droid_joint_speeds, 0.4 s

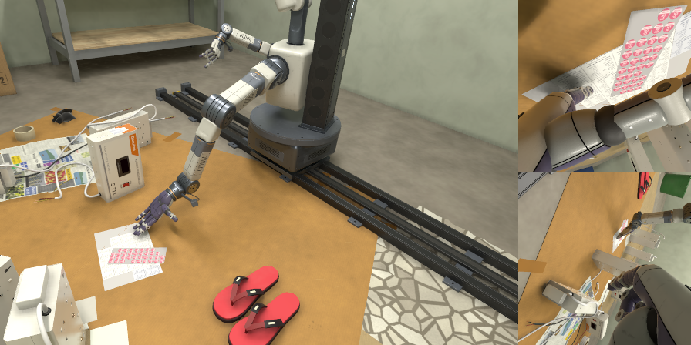R joints 69 40 -52 79 113 -76 -134, 641 -133 389, 63 55 -55, -75 63 -23, 72, tips 15 -12 123, 15 105 124, 6 44 74, -10 40 66, -22 39 59. L joints 27 84 -100 74 -19 -52 -6, 260 835 114, 35 90 25, -20 -19 96, 96, tips 123 -4 33, 24 -136 105, 5 -151 105, -18 -145 97, -39 -123 85. Torso joints 18. Base. Camera -522 1522 962, 35 -76 -55, -89 -46 7

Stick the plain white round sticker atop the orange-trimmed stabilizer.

[0.00, 0.00, 0.00, 0.00, 0.00, 0.00, 0.00, 0.26, 0.000, 0.000, 0.000, 0.000, 0.000, 0.000, 0.000, 0.000, 0.000, 0.000, 0.000, 0.000, 0.000, 0.000, 0.000, 0.00, 0.00, 0.00, 0.00, 0.00, 0.00, 0.00, 0.00, 0.000, 0.000, 0.000, 0.000, 0.000, 0.000, -0.006, -0.010, -0.018, 0.000, 0.000, 0.000, 0.000, 0.000, 0.000, 0.000, 0.000, 0.000, 0.000]
